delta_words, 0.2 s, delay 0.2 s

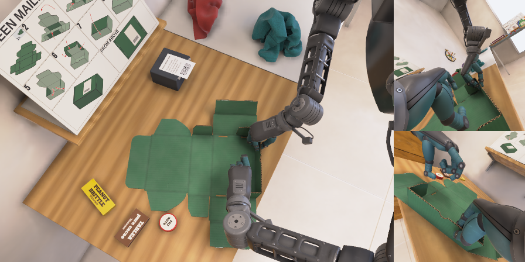R 159 1080 445, -8 99 -7, -99 -8 -6, 0, tips 16 36 123, 21 49 125, 5 48 124, -13 47 122. L 97 1024 335, 4 86 50, -5 50 -86, 29, tips 16 -16 107, 16 -77 107, 6 -43 74, -10 -40 66. Base. Camera 1138, -4 91 42, 100 4 0

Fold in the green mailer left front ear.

R right 2 down 2 tipaway 0t503527488i497479490m500495497r500500500 L left 60 down 5 near 35 tipnear 2 ccw 6 close 1t500500500i500500500m500500500r500500500 B500500500
